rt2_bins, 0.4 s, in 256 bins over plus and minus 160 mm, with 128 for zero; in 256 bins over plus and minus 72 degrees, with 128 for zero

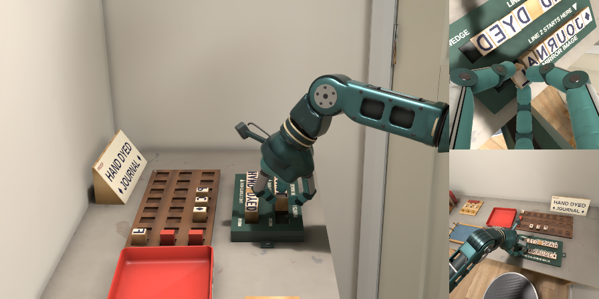R 247 -264 68, -13 -49 -86, -98 -7 19, 19, tips 0 -20 153, 10 6 150, -19 11 152. Camera 713 736 601, -31 -87 -37, -94 35 -3

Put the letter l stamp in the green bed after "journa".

0 129 126 124 132 138 130 248 128 128 128 128 128 128 128 128 128
